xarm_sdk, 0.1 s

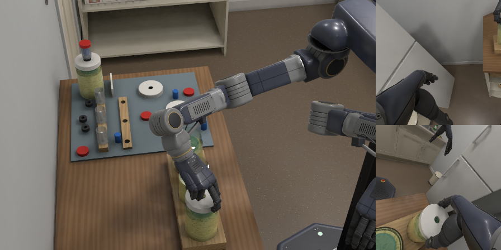R 609 -83 1035, 0 0 -100, -24 97 0, 84, tips 15 -2 125, 24 98 127, 6 97 125, -10 42 56, -22 41 51. L 356 237 1083, -1 0 -100, -94 -34 0, 96, tips 15 12 123, 21 -106 124, 4 -106 125, -13 -107 122, -28 -104 102. Base. Camera 1147 697 2158, -39 -62 -67, -84 54 0
right.set_servo_cartesian([609.5, -83.0, 1035.3, -179.9, 0.1, -166.2])
right.set_gripper_position(747)
right.move_thumb(15.3, -2.2, 124.7)
right.move_index(23.6, 97.7, 126.7)
right.move_middle(6.4, 96.7, 125.4)
right.move_ring(-10.4, 42.1, 56.1)
right.move_little(-21.8, 41.4, 51.3)
left.set_servo_cartesian([355.6, 237.4, 1083.3, 179.7, 0.1, -70.1])
left.set_gripper_position(850)
left.move_thumb(15.1, 12.0, 123.1)
left.move_index(21.1, -105.7, 124.2)
left.move_middle(4.0, -106.2, 125.3)
left.move_ring(-12.5, -106.9, 121.5)
left.move_little(-28.1, -104.4, 102.2)
base.move(0.0, 0.0, 0.0)

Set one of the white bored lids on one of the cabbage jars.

right.set_servo_cartesian([609.8, -82.7, 1030.4, -179.9, 0.1, -166.2])
right.set_gripper_position(616)
right.move_thumb(16.4, 34.9, 123.2)
right.move_index(22.5, 82.9, 129.3)
right.move_middle(6.4, 75.4, 123.7)
right.move_ring(-10.6, 42.4, 55.7)
right.move_little(-21.0, 40.5, 52.0)
left.set_servo_cartesian([355.6, 237.4, 1083.5, 179.7, 0.2, -70.1])
base.move(0.0, -0.1, 0.0)
